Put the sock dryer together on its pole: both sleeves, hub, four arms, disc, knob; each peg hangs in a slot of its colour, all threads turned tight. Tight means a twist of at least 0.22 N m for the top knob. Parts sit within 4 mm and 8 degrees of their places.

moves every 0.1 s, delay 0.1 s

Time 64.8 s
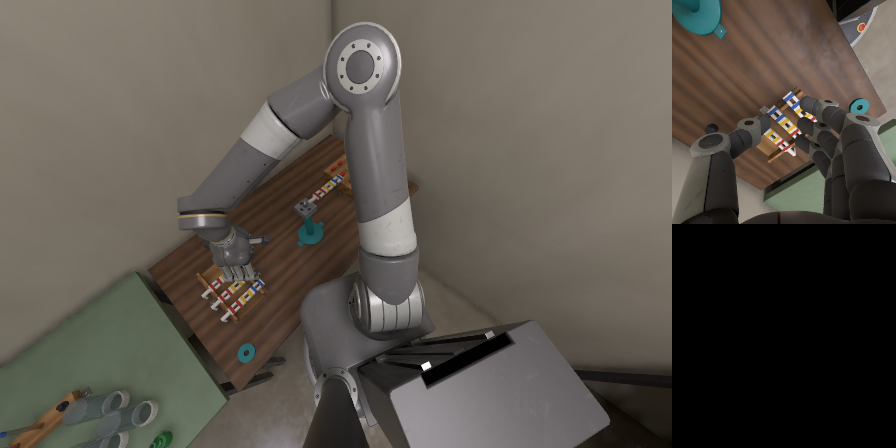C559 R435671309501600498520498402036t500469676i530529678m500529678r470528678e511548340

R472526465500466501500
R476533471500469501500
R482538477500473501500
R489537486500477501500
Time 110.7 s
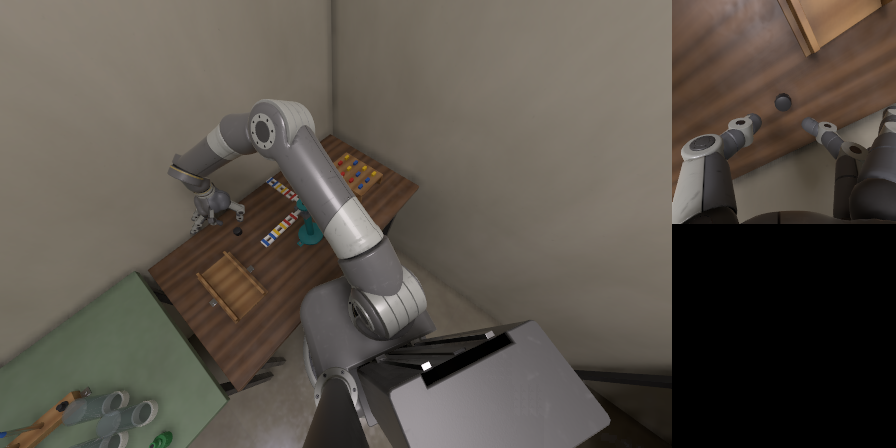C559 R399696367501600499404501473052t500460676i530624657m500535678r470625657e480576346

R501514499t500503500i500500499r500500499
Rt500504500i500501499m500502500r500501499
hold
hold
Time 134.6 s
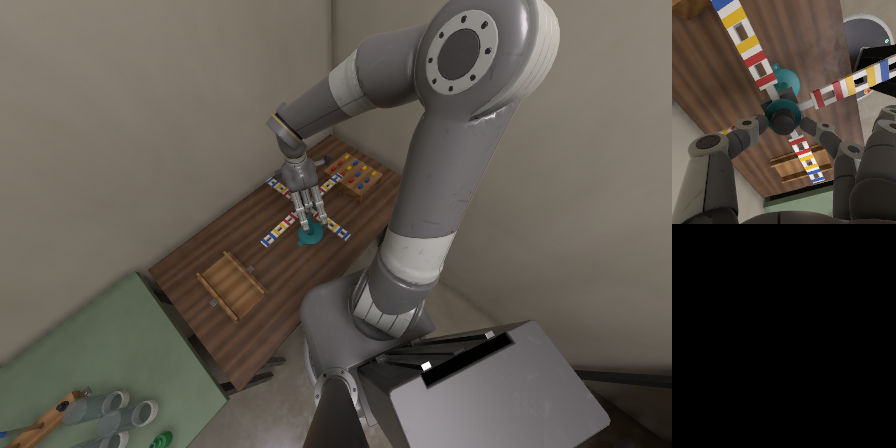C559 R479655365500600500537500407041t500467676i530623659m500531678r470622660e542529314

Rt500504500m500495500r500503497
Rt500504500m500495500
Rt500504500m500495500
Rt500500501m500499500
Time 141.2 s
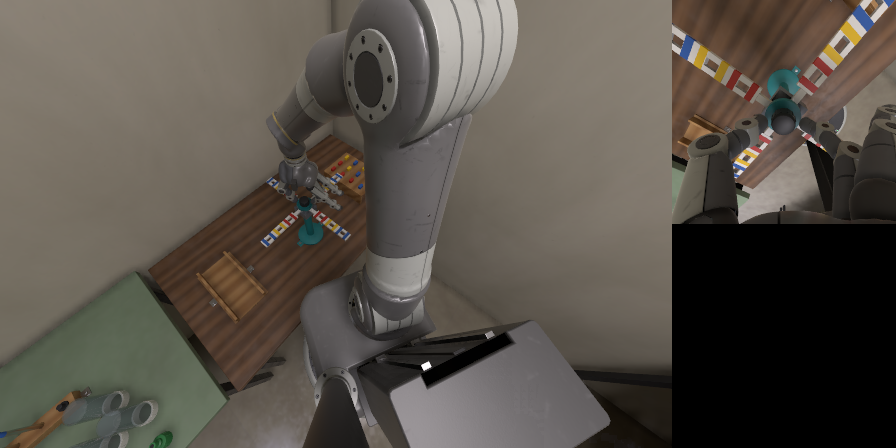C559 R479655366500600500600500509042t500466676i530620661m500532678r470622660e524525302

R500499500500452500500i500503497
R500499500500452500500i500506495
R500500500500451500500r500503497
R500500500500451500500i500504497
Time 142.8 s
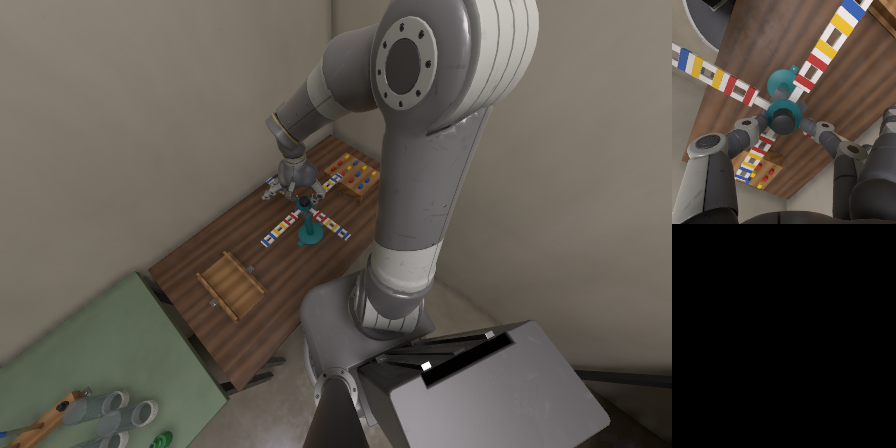C559 R479655366500600500400500501042t500466676i530625657m500532678r470619662e531526306

R500500499500449500500
R500500500500449500500r500503497
R500500500500449500500r500506494
R500500500500449500500e511503507
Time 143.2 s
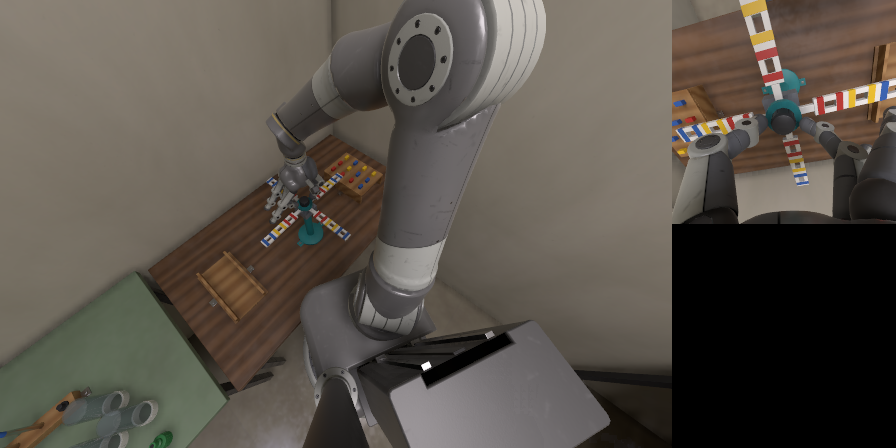C559 R479655365500600500429500430042t500466676i530625657m500532678r470618663e533527308

R500500499500449500500
R501500500500449500500
R500500500500449500500
R500500500500448500500
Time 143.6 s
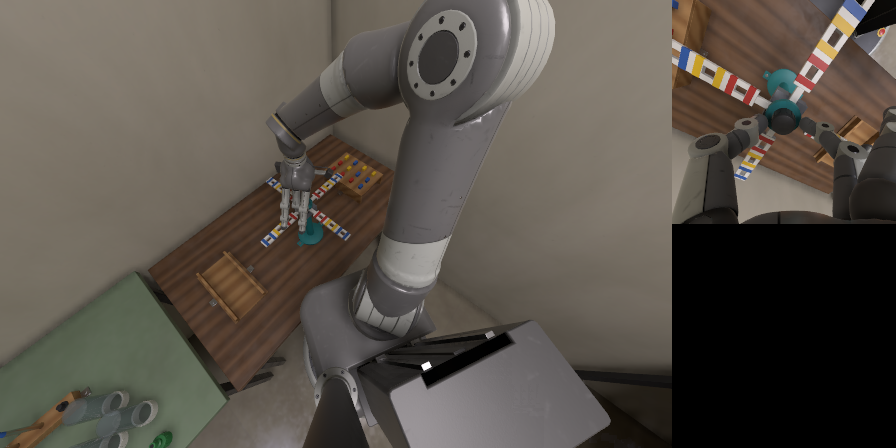C559 R479655365500600500500500400042t500466676i530625657m500532678r470619662e539528311

R501500500500459500500
R501500500500481500500
hold
hold
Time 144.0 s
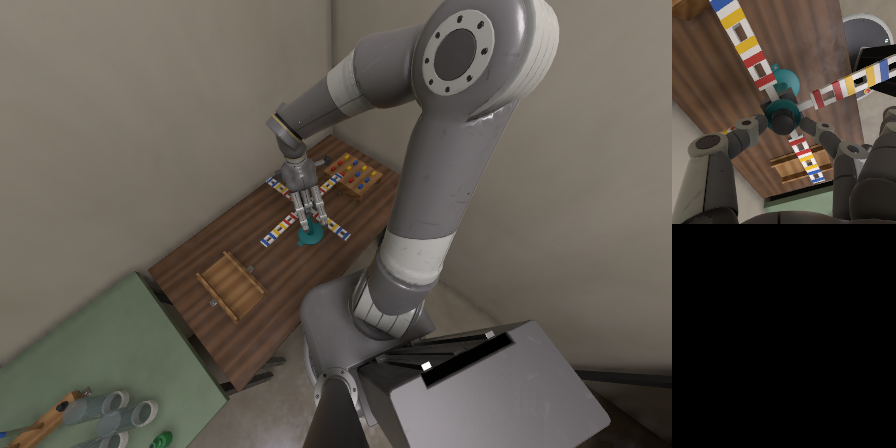C559 R479655365500600500537500407042t500466676i530625657m500532678r470619662e541529313

hold
Rt500505500m500495500
hold
Rm500495500
Rt500505500m500495500
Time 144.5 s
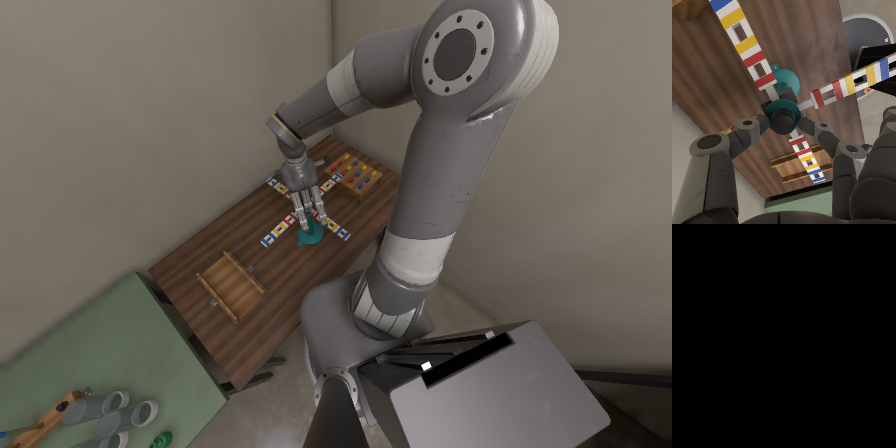C559 R479655365500600500537500407035t500469676i530625657m500528678r470619662e541529313

Rt500505500m500495500
Rt500502500m500496499
Rt500506498i500495505m500489496r500503498
Rt500511496i500493506m500482493r500499501
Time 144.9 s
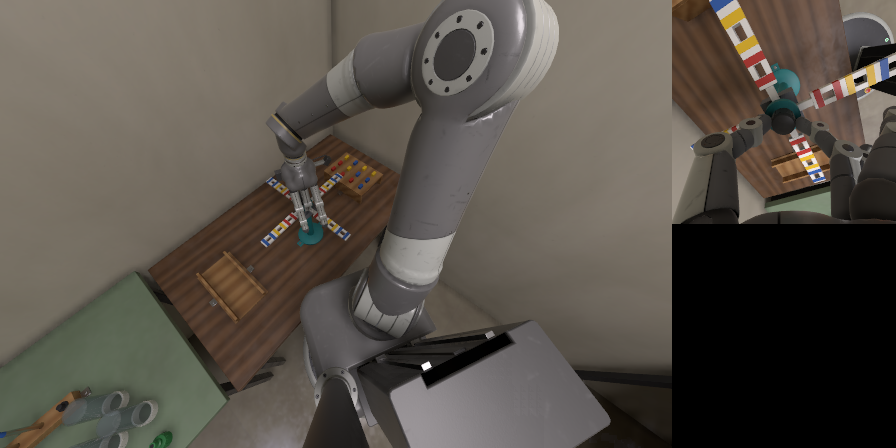C559 R479655365500600500536500407030t500471676i530624657m500525678r470619662e541529313

R500500500500512500500t500513495i500493506m500481492r500495504
R500500500500534500500t500514496i500492506m500480493r500491506
R500500500500549500500i500492506r500492506
R499499500500552500500t500513496i500492506r500493505
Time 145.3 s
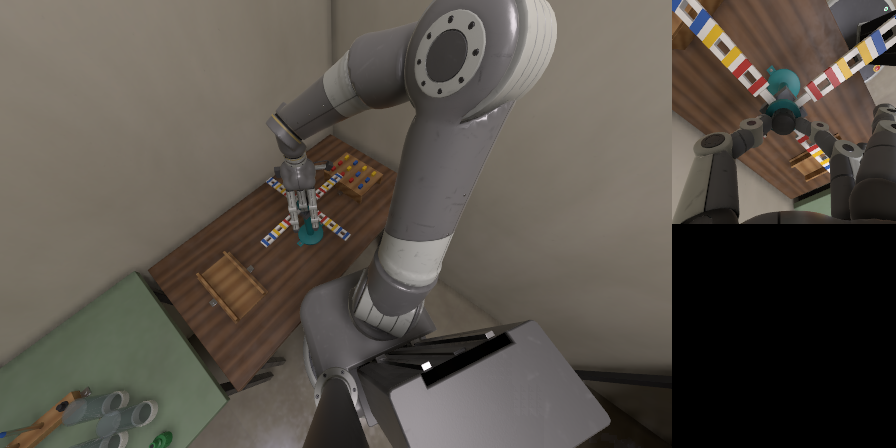C559 R479655365500600500493500400028t500472675i530615665m500524677r470612667e538528311

R499499500500552500500i500492505r500492505
R500500500500552500500i500492505r500494504
R500500500500551500500i500492505
R500499500500551500500i500492504r500496502
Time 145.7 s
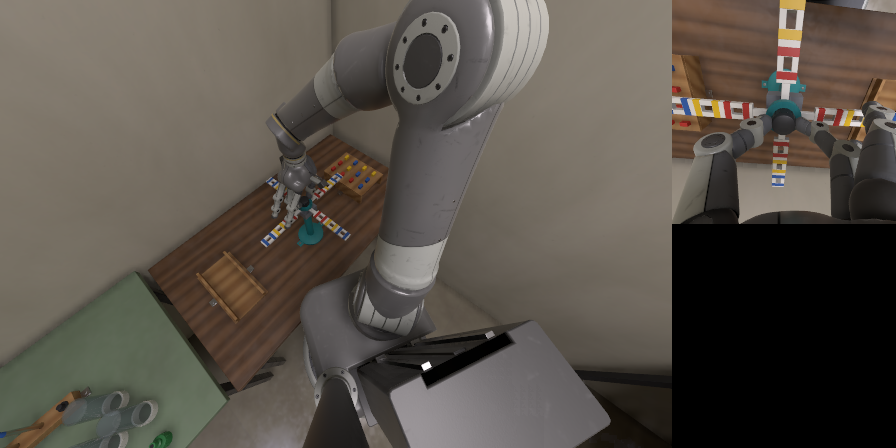C559 R479655365500600500423500436028t500472675i530605671m500524678r470606672e533526307

R500499500500551500500i500494503r500498501
R500500500500551500500
R500500500500551500500i500495502r500497501
R500499500500551500500e497499499
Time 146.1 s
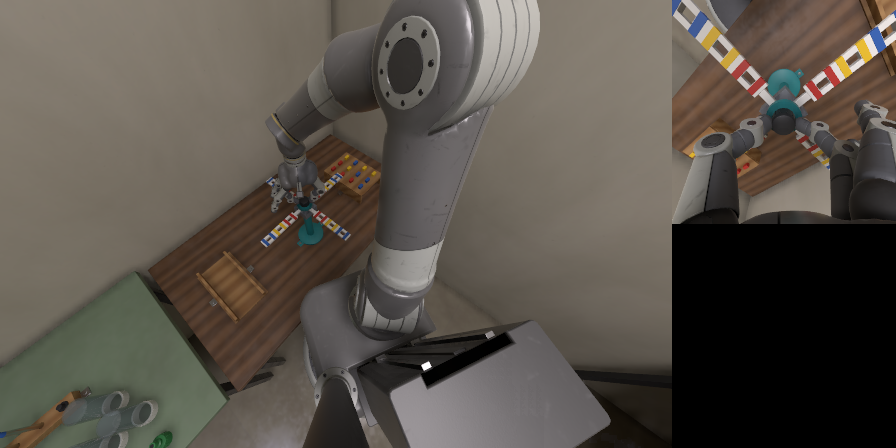C559 R479655365500600500400500509028t500473675i530599674m500524678r470603673e529526305

R500499500500550500500
R500500501500549500500i500498501r500496502
R500500500500549500500
R500499500500549501500r500496502
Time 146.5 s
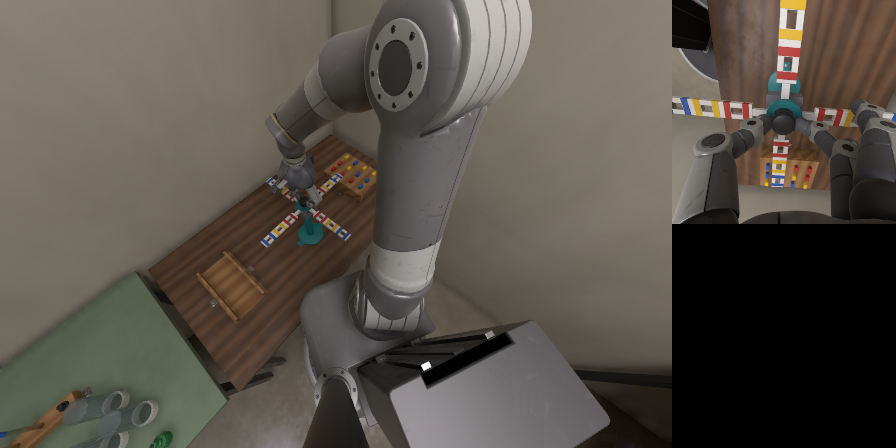C559 R479655366500600500435501576028t500473675i530595676m500524678r470598675e528526305

R500500500500549501500
R500500500500548500500
R501499500500549500500
R501500500500549500500
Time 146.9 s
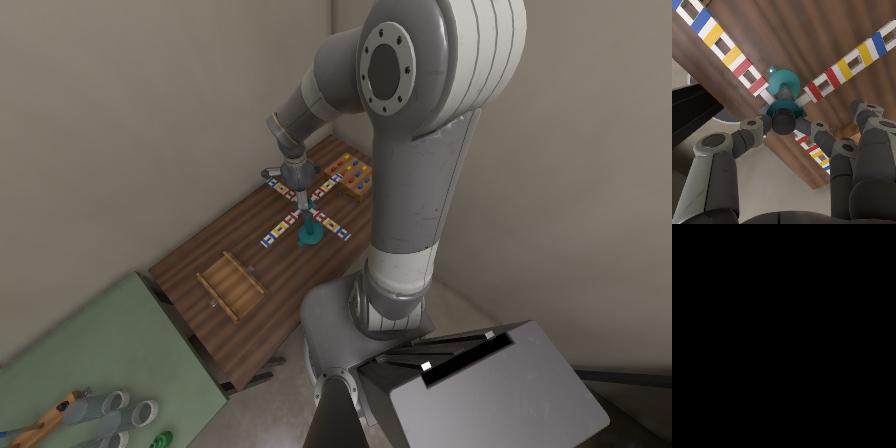C559 R479655366500600500504500600028t500472675i530595676m500524678r470596676e526525303

R500500500500549500500
R500500500500549500500
R501500500500549500500
R501499499500549500500
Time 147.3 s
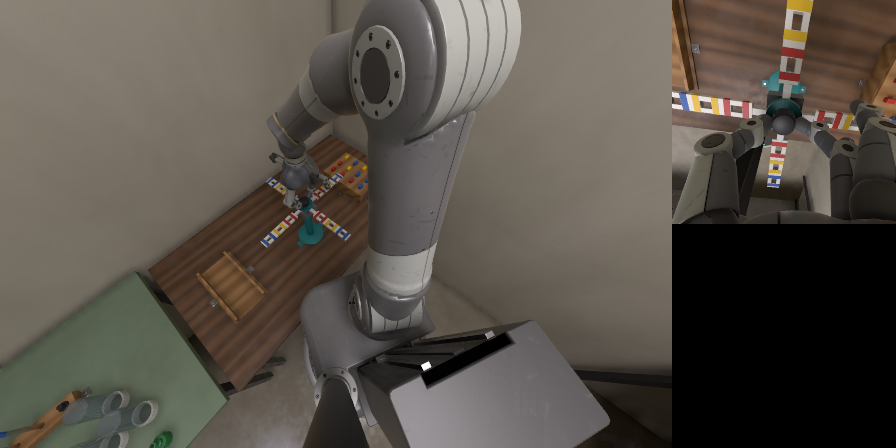C559 R479655366500600500572501569028t500472675i530595676m500524678r470596676e524525302

R500500499500549499500
R500500499500549499500
R500499499500549500500
R500500499500549500500
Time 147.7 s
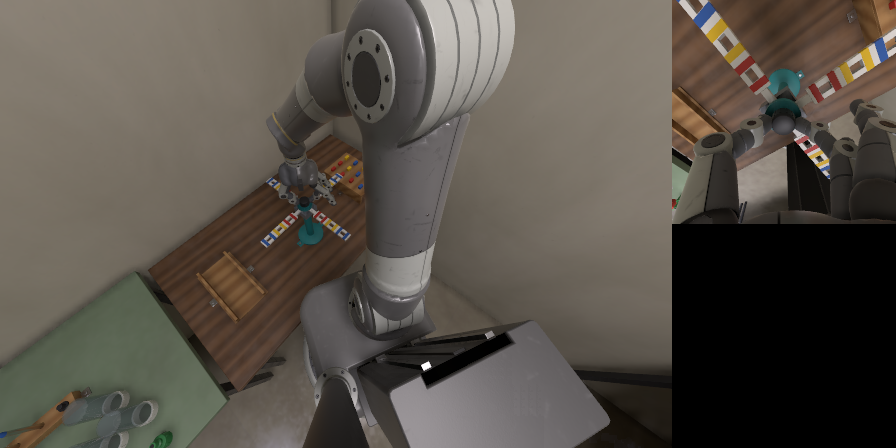C559 R479655365500600500600500501028t500473675i530595676m500524678r470596676e523525301

R500500499500549500500
R500500499500549500500e501500499
R500500499500549500500
R500500500500547500500
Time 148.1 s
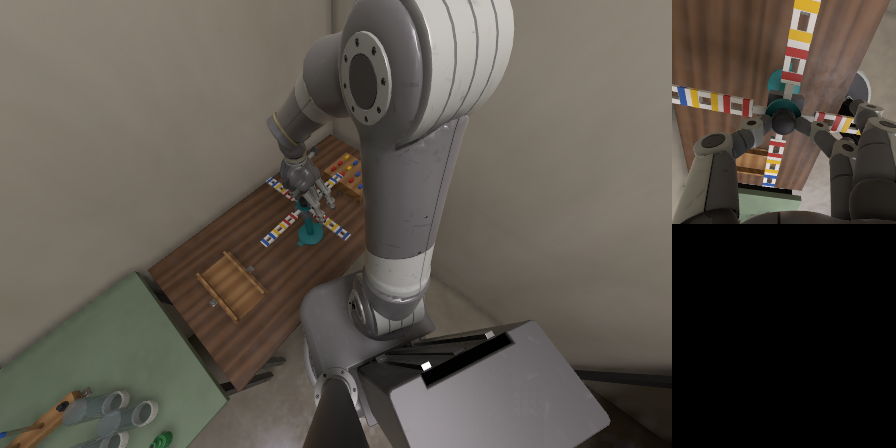C559 R479655365500600500573500432028t500472675i530595676m500524678r470596676e522525301

R500500500500530500500
R500499500500511500500
hold
hold
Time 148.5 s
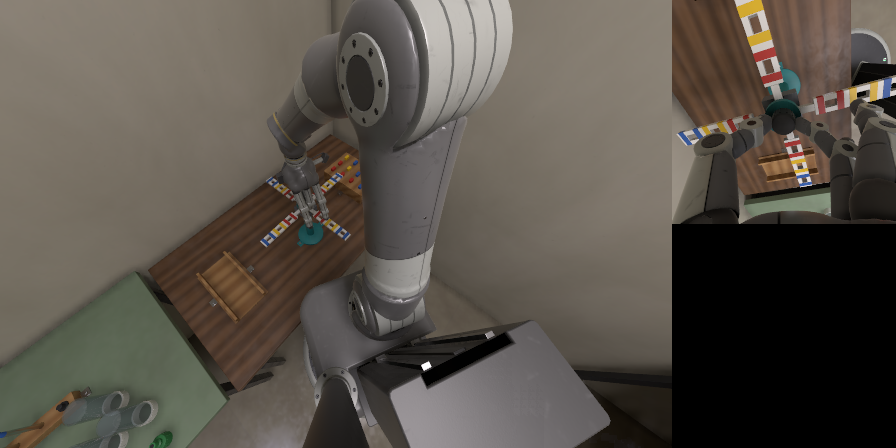C559 R479655365500600500552500415028t500473675i530595676m500524678r470596676e522525300

Rt500511497m500484495r500499500
Rt500504499m500494498
Rt500499500m500501500r500501500
Rt500498500m500502500r500501500
R500500499t500497500m500503500
Rt500496500m500503500
Rt500494500i500514493m500505500r500513493
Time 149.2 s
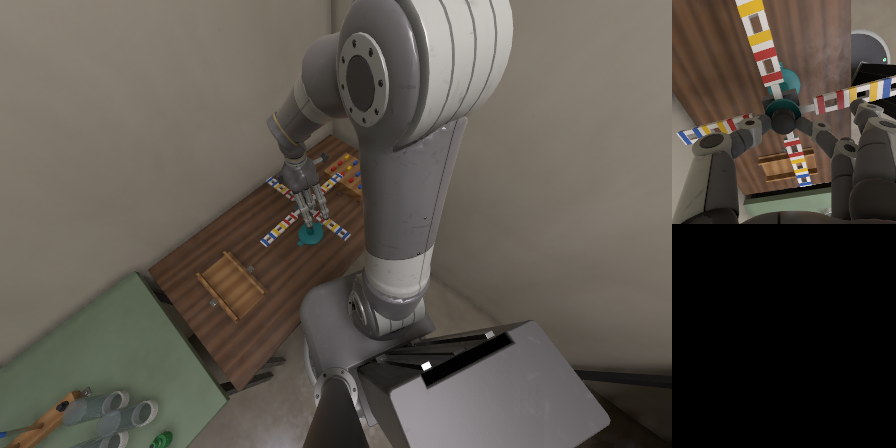C559 R479655365500600500552500415035t500469676i530595676m500528678r470596676e522525300

Rt500496500i500517491r500520488
Rt500498500i500520487r500520487
Ri500515489r500516488
R500500500500497500500i500513490r500511491
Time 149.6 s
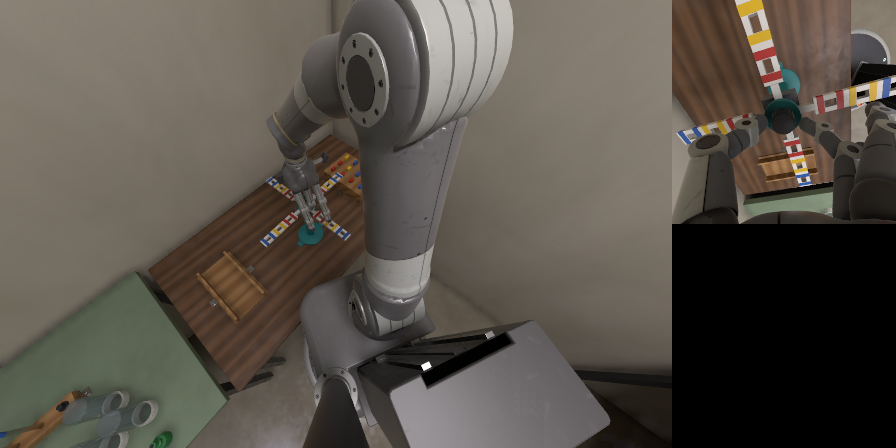C559 R479655365500600500552500415042t500466676i530615665m500531678r470617663e522525300

R500500501500481500500
R500500501500462500500i500506496r500504497
R500500500500453500500r500502498
R501500500500451500500i500501499r500501499
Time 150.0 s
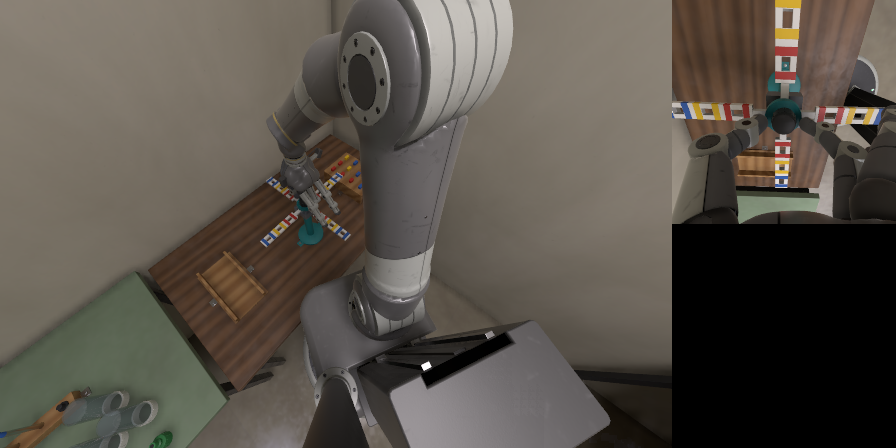C559 R479655365500600500586500449043t500466676i530625657m500532678r470625657e522525301

R500500500500451500500
R500500500500451500500i500502498r500504496
R500500500500451500500i500504496
R501500501500451500500r500505496
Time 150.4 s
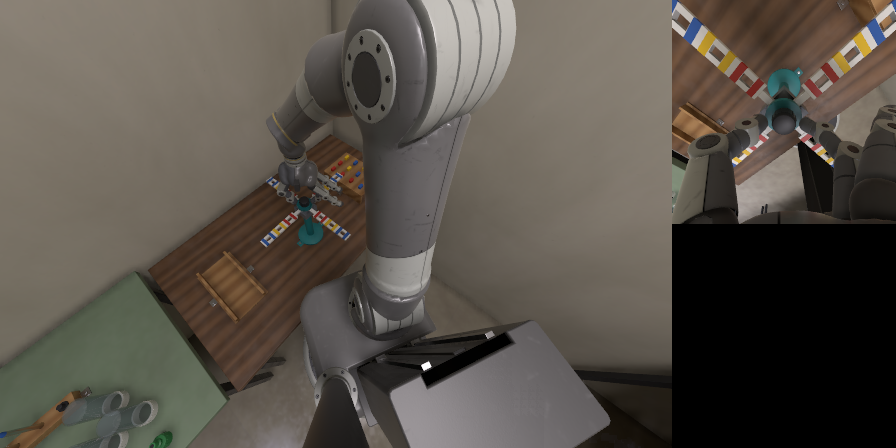C559 R479655365500600500597500522043t500466676i530622660m500532678r470622660e523525302

R500500501500451500500i500504496r500505496
R500499500500451500500i500504496r500503497
R500499500500451500500
R500500500500451500500e506501504
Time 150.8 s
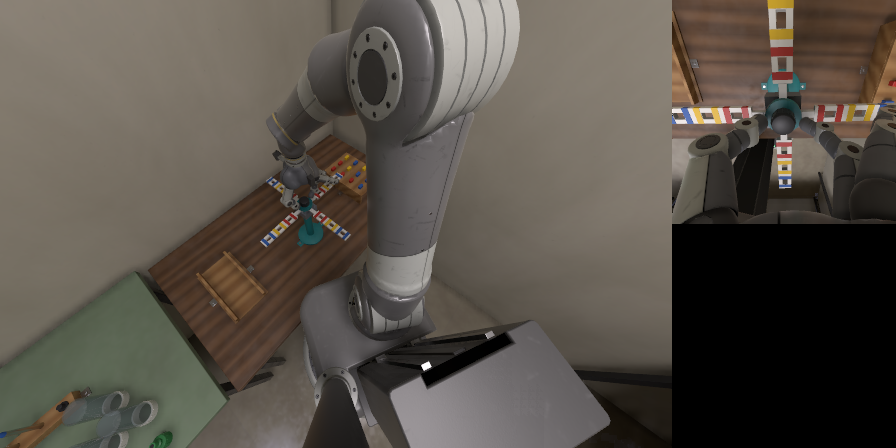C559 R479655366500600500555500584043t500466676i530622659m500532678r470623658e524525302

R500500500500452500500
R500500500500452500500r500503497
R499500500500451500500
R500500500500451500500
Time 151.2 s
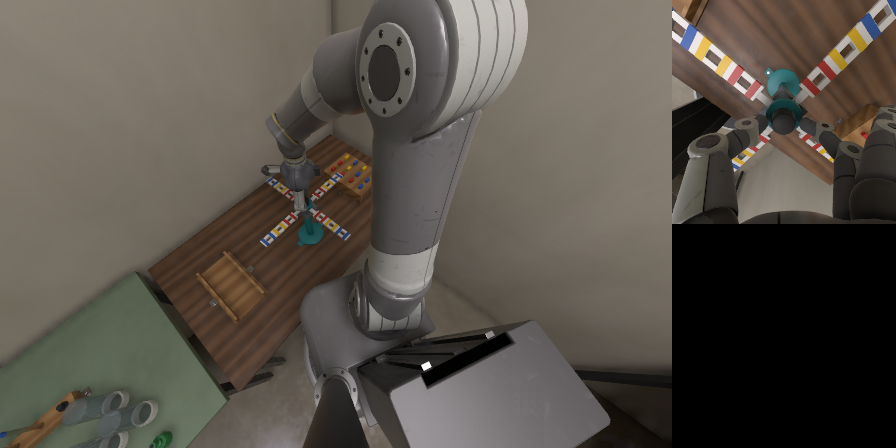C559 R479655366500600500482500598043t500466676i530622659m500532678r470622659e527525304

R500500500500452500500
R500500499499451500500
R500500500499451500500
R500500501500451500500
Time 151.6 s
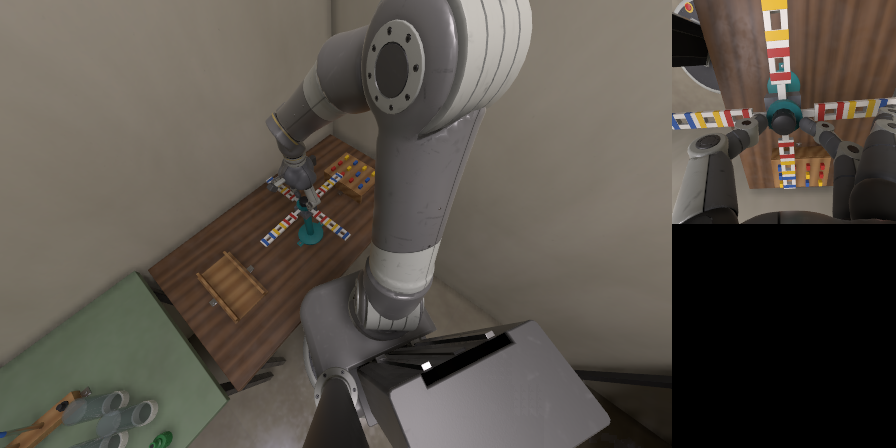C559 R479655366500600500420500559043t500466676i530622659m500532678r470622659e528526305

R500500500501451500500e507501505
R500500499500451500500
R501500500500451500500
R500500500500450500500
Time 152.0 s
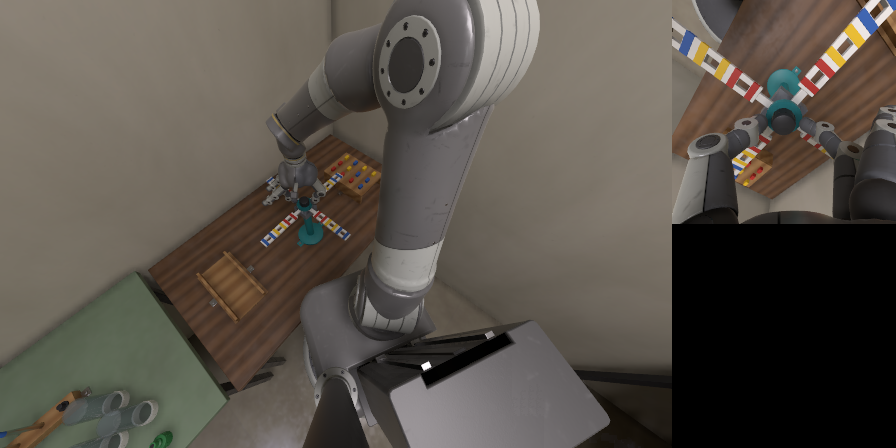C559 R479655365500600500401500487043t500466676i530622659m500532678r470622659e531526306

R500500499500449500500
R500500500500449500500
R500500500500465500500
R500500500500486500500
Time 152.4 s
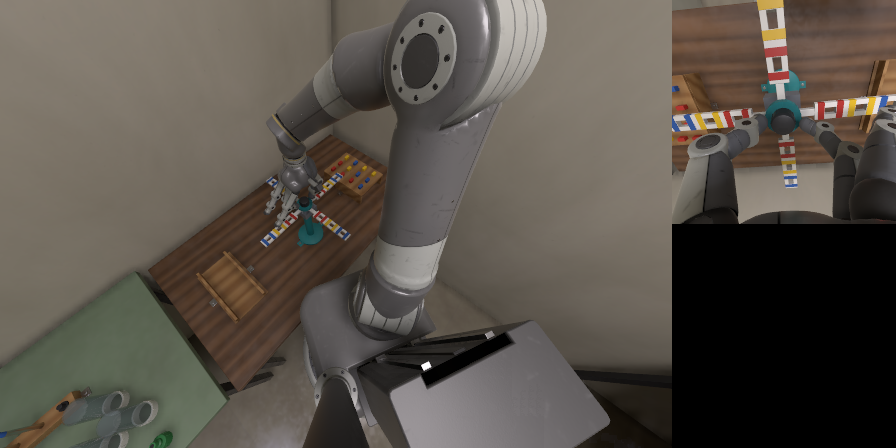C559 R479655365500600500432500427043t500466676i530622659m500532678r470622659e534527308

hold
hold
hold
Rt500502500i500503497m500498500r500503498
Rt500510500m500495500
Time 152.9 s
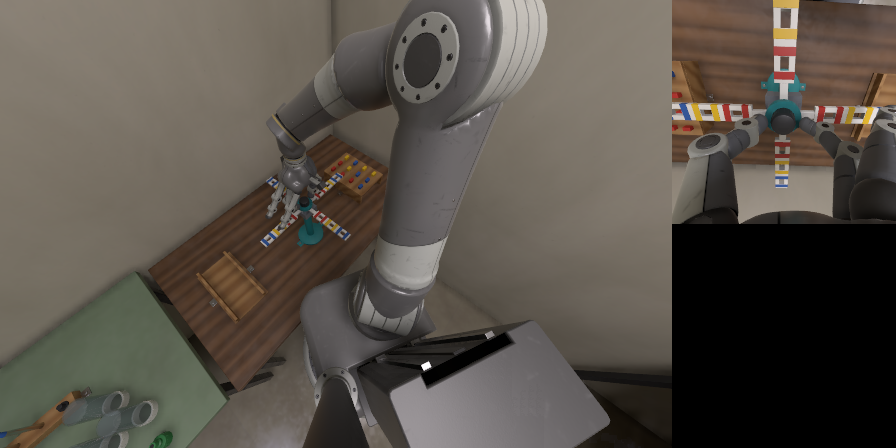C559 R479655365500600500433500425042t500466676i530622660m500531678r470623659e534527309

Rt500510500
Rt500505500m500495500
Rt500499500m500495500
Rm500495500
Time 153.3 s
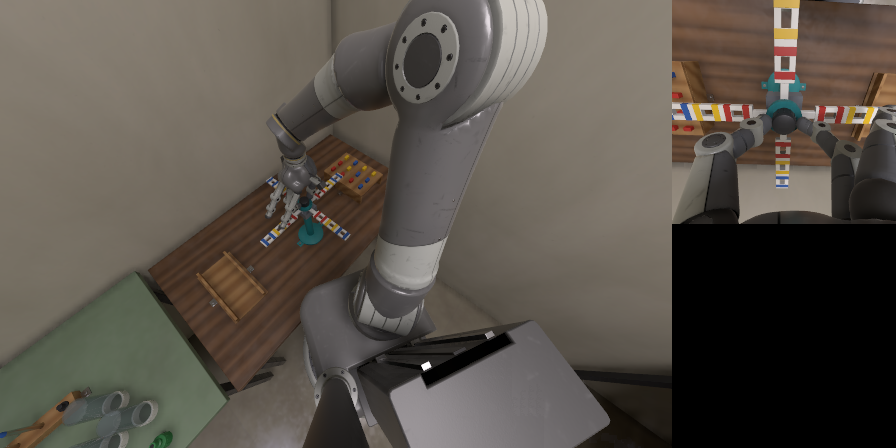C559 R479655365500600500433500425032t500471676i530621660m500526678r470624657e534527308

Rt500508498i500503498m500492498r500499501
Rt500518494i500499500m500480492r500494505
Rt500526491i500495504m500469486r500493506
R500500500500516500500t500525490i500492506m500468485r500492506
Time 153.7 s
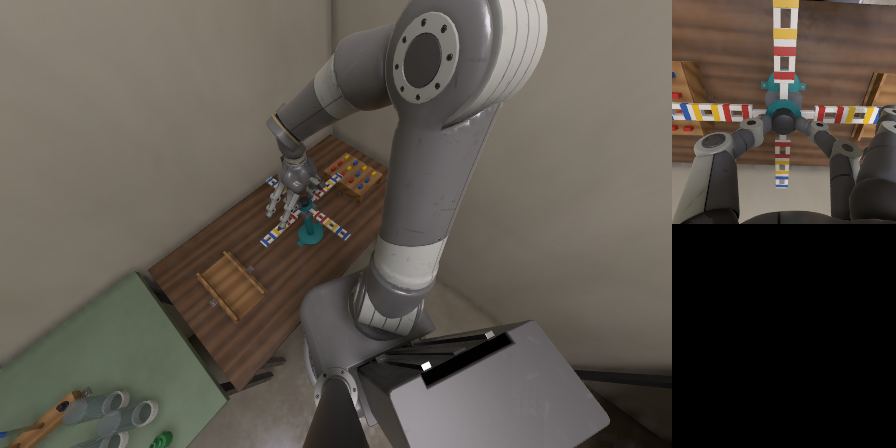C559 R479656365500600500433500425028t500473676i530620661m500524678r470620660e534527308

R500500500500537500500t500524491i500492506r500492506
R499499500500548500500t500523491i500492506m500469486r500492506
R499499500500550500500t500522492i500492505r500492505
R499499500500550500500i500492505m500470487r500492505
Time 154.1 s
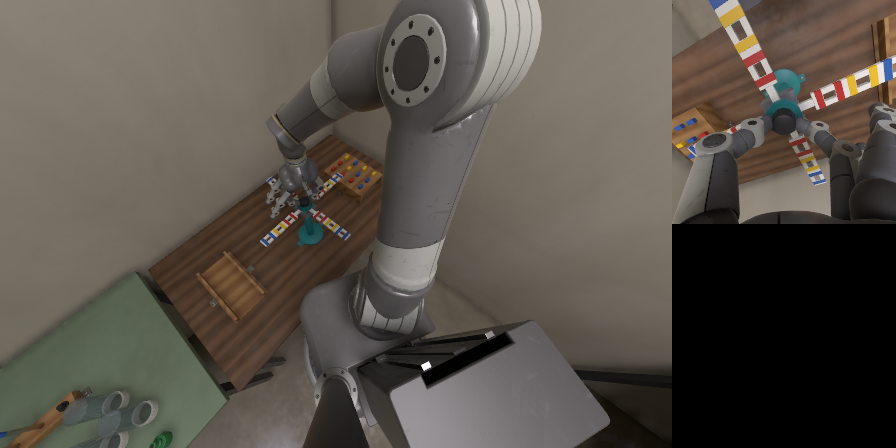C559 R479656366500600500402500482027t500474676i530611668m500524678r470611667e531526307

R499499500500550500500i500492505r500492505
R500499500500550500500i500492505r500492505
R500499500500549500500t500521492i500492505r500492505
R500499500500549500500i500494503m500471487r500492504
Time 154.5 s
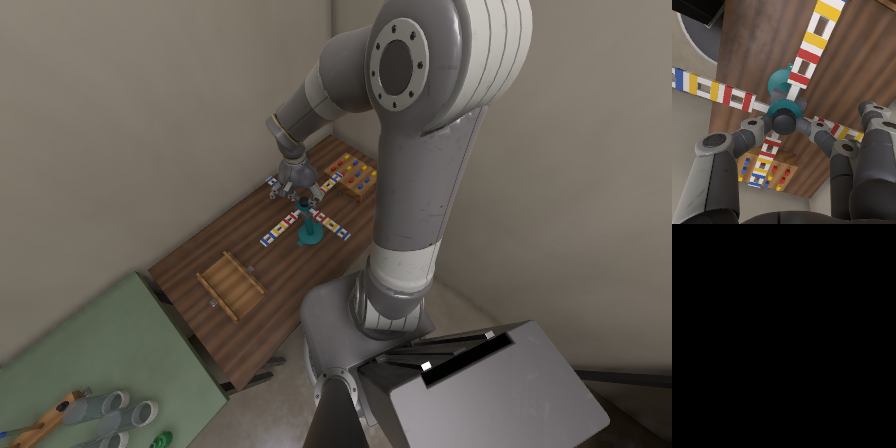C559 R479656366500600500417501555027t500474676i530601674m500524678r470602673e528526305

R500499500501549500500
R500499500501549500500e499500497
R500499500500550501500i500498501r500497501
R500499501500544501500
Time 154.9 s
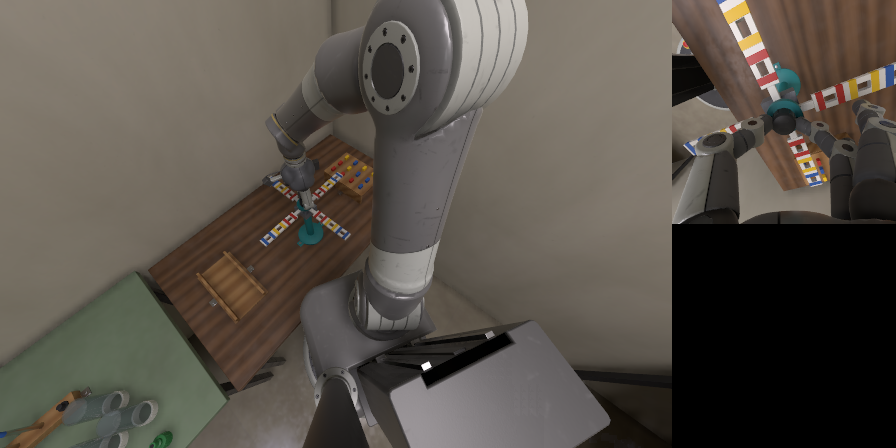C559 R479655366500600500477500597027t500474676i530597675m500524678r470596676e527525304

R500499500500525500500
hold
hold
R500499500501517500500
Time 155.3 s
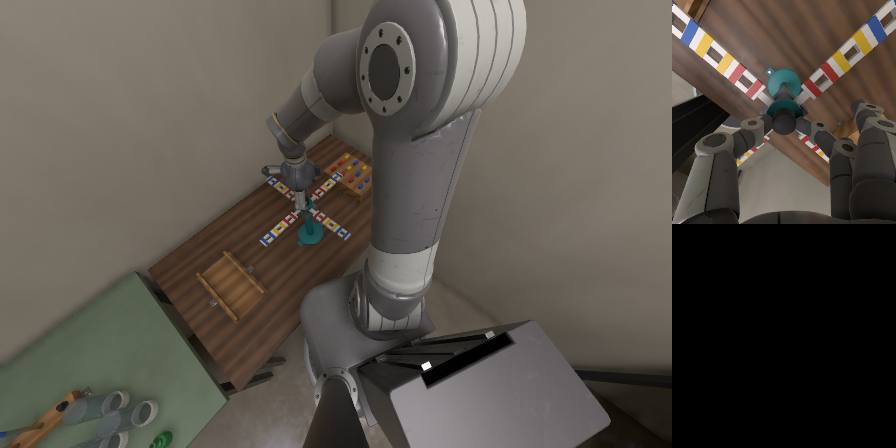C559 R479656365500600499498501600027t500474676i530596676m500524678r470594676e526525304

R500499501501531500500
R500499501500523500500
hold
hold
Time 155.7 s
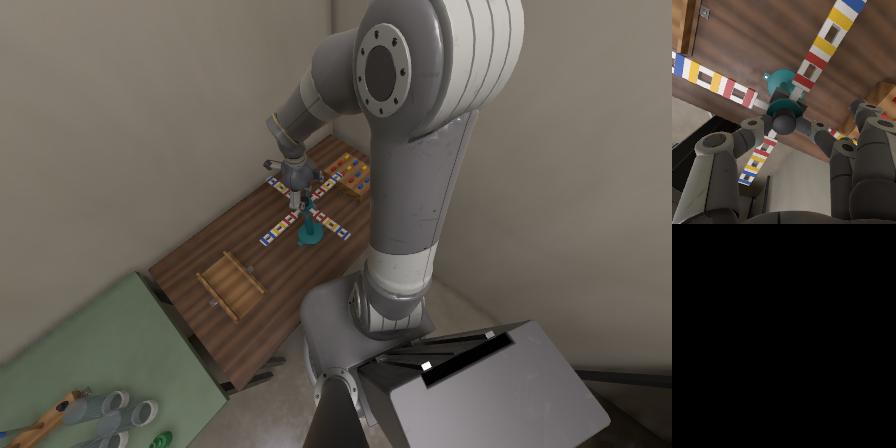C559 R479656366500600500528500596027t500474676i530596676m500524678r470594676e526525303

R500499500500518500500i500499500m500470487
R500499500500532500500
R499499501501523500500
R500499500501509500500
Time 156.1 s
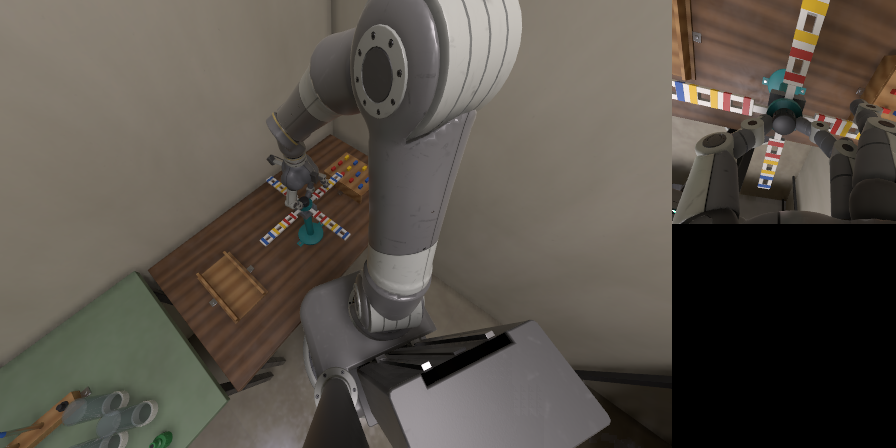C559 R479655366500600500554500584027t500474676i530595676m500524678r470594676e525525303

hold
hold
Rt500511497m500484495
Rt500501500m500499500
Rt500498500m500501500
